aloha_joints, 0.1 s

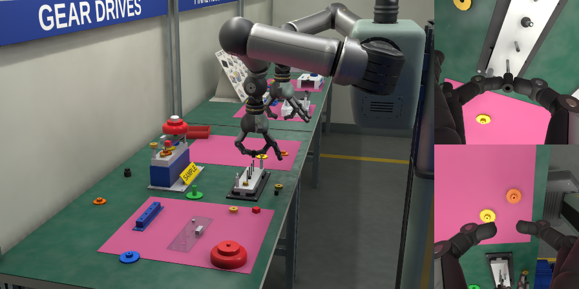R joints 122 68 -125 133 -79 5 -28, 381 -327 136, 0 0 -100, -100 0 0, 22, tips 0 -21 128, 23 103 129, 0 19 131, -23 100 131. L joints 103 2 -111 103 -67 8 29, 425 -51 85, 1 0 -100, 95 31 0, 8, tips 0 15 129, 23 -82 143, 0 -10 130, -23 -82 143. Torso joints 719. Base. Camera 114 1469 642, 26 -91 -32, -96 -27 -1
[1.800, 0.028, -1.934, 1.801, -1.173, 0.135, 0.504, 0.06, 0.000, 0.015, 0.129, 0.023, -0.082, 0.143, 0.000, -0.010, 0.130, -0.023, -0.082, 0.143, 2.137, 1.189, -2.179, 2.328, -1.376, 0.088, -0.485, 0.18, 0.000, -0.021, 0.128, 0.023, 0.103, 0.129, 0.000, 0.019, 0.131, -0.023, 0.100, 0.131, 0.719, 0.000, 0.000, 0.000]

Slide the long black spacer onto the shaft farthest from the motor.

[1.799, 0.032, -1.936, 1.804, -1.172, 0.133, 0.503, 0.00, 0.000, 0.013, 0.128, 0.023, -0.082, 0.143, 0.000, -0.006, 0.128, -0.023, -0.082, 0.144, 2.137, 1.189, -2.178, 2.328, -1.376, 0.088, -0.484, 0.18, 0.000, -0.021, 0.129, 0.023, 0.102, 0.130, 0.000, 0.019, 0.131, -0.023, 0.103, 0.128, 0.719, 0.000, 0.000, 0.000]
